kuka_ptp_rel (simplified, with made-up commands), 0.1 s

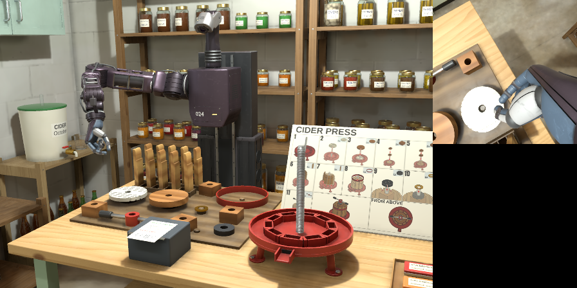R joints 115 65 -123 109 97 -55 110, 488 -211 172, 1 75 -66, 47 -58 -66, 0, tips 13 30 102, 14 47 102, 5 37 61, -9 34 54, -18 32 49. Torso joints 641. Base. Camera 1745 731 526, -90 -39 -22, -39 92 -2

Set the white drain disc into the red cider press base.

PTP_REL {A1 -2.94, A2 -1.29, A3 0.07, A4 -2.40, A5 3.29, A6 0.64, A7 2.42}
GRIP(15.8)
SET_little({little_x -0.2, little_y -1.0, little_z 0.1})
